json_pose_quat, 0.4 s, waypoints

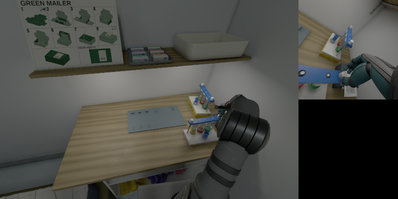R 470 -346 174, 0 0 -100, 87 -50 0, 20, tips 13 23 104, 18 55 105, 3 56 105. Base. Camera 24 149 710, 76 -8 -64, -10 -99 0
{"arm": {"position": [0.470, -0.346, 0.174], "rotation": [0.000, -0.865, -0.501, 0.002], "gripper": 0.020, "thumb": [0.013, 0.023, 0.104], "index": [0.018, 0.055, 0.105], "middle": [0.003, 0.056, 0.105]}, "base": [0.000, 0.000, 0.000]}

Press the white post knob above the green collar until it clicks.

{"arm": {"position": [0.469, -0.346, 0.184], "rotation": [0.000, -0.866, -0.501, 0.002], "gripper": 0.008, "thumb": [0.013, 0.028, 0.104], "index": [0.018, 0.048, 0.105], "middle": [0.004, 0.048, 0.105]}}
